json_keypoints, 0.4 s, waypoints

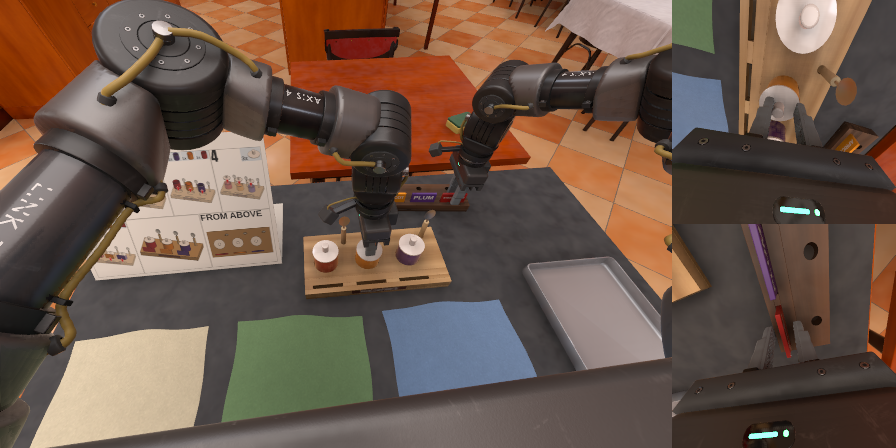R 587 -378 49, 0 0 -100, 99 -13 0, 27. L 440 -118 89, 0 -4 -100, 100 -2 1, 30. Base. Head -7 53. Camera 124 -9 585, 60 -7 -80, -12 -99 0
{"right": {"points": [586.6, -378.0, 168.7, 563.4, -375.1, 48.7, 610.0, -381.0, 48.8]}, "left": {"points": [439.8, -113.8, 208.5, 465.2, -118.8, 88.7, 415.6, -117.6, 88.4]}, "base": [0.0, 0.0, 0.000], "head": [-0.121, 0.919]}

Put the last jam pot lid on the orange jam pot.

{"right": {"points": [586.8, -377.9, 168.8, 563.7, -375.0, 48.8, 610.2, -380.9, 48.8]}, "left": {"points": [437.7, -111.5, 239.4, 463.1, -116.4, 119.6, 413.2, -115.2, 119.4]}}
